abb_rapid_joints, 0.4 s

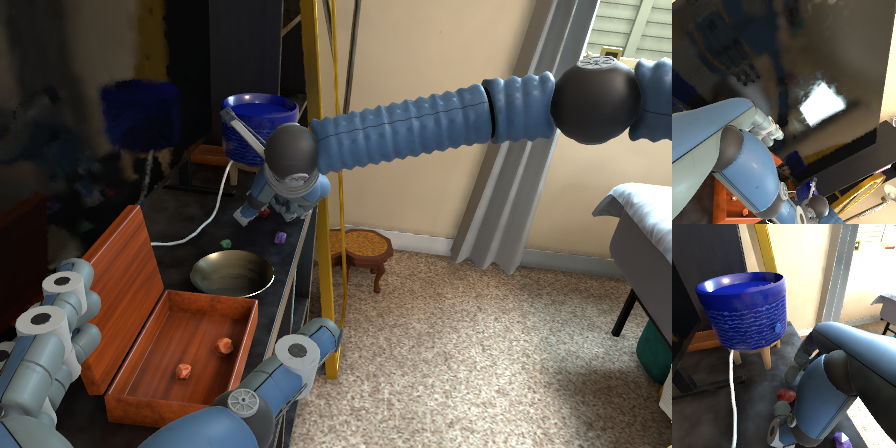R joints 78 -12 74 37 43 77 -30, 930 39 10, 53 16 -83, 28 -96 0, 23, tips 30 41 176, 31 109 178, 10 70 119, -18 64 106. L joints 148 57 -50 140 -84 92 69, 421 434 269, 63 -78 5, -78 -63 1, 154, tips 26 17 196, 37 -167 199, 7 -168 200, -22 -169 194. Torso joints 240. Camera 151 555 517, 64 -59 -49, -64 -77 10
T_ROB_R: MoveAbsJ [77.8,-12.4,74.3,37.0,43.1,77.0,-29.6], vmax, fine, tool0;
T_ROB_R: g_MoveTo 22.7;
T_ROB_R: Set_thumb [29.7,40.6,175.8];
T_ROB_R: Set_index [30.9,108.6,177.9];
T_ROB_R: Set_middle [10.3,69.6,119.5];
T_ROB_R: Set_ring [-18.2,64.5,106.4];
T_ROB_L: MoveAbsJ [147.7,57.0,-49.9,140.0,-83.9,92.1,69.3], vmax, fine, tool0;
T_ROB_L: g_MoveTo 153.6;
T_ROB_L: Set_thumb [26.4,17.3,196.4];
T_ROB_L: Set_index [37.1,-167.0,198.5];
T_ROB_L: Set_middle [7.0,-167.6,199.6];
T_ROB_L: Set_ring [-22.1,-168.6,193.7];
Set_torso [239.7];

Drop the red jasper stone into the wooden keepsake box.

T_ROB_R: MoveAbsJ [76.7,-13.5,73.7,34.6,42.7,75.6,-29.6], vmax, fine, tool0;
T_ROB_R: g_MoveTo 22.4;
T_ROB_R: Set_thumb [29.8,41.3,175.1];
T_ROB_R: Set_index [30.8,109.1,178.1];
T_ROB_R: Set_middle [10.3,69.6,119.9];
T_ROB_R: Set_ring [-18.2,64.5,106.8];
T_ROB_L: MoveAbsJ [147.7,57.0,-49.8,139.9,-83.9,92.0,69.5], vmax, fine, tool0;
